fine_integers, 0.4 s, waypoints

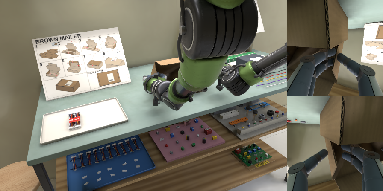R 522 -41 96, 93 33 -15, -35 93 -12, 29, tips 0 -25 145, 12 22 147, -12 22 146. L 531 151 97, 90 -40 -15, 42 90 12, 0, tips 0 12 145, 12 -5 146, -12 -4 145. Base. Camera -229 453 443, 84 -27 -47, -34 -94 -8
52196,-4148,9608,-3987,16816,1595,2923,0,-2462,14543,1151,2175,14702,-1152,2166,14622,53077,15086,9650,4597,16627,-2184,0,0,1193,14470,1152,-543,14570,-1151,-371,14478,0,0,0

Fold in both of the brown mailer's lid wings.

52212,-4167,9588,-3983,16826,1589,7014,0,-4535,14546,1152,4255,14696,-1151,4332,14670,53071,15145,9464,4632,16673,-2166,0,0,485,14244,1152,578,13980,-1151,-189,14402,8,5,0
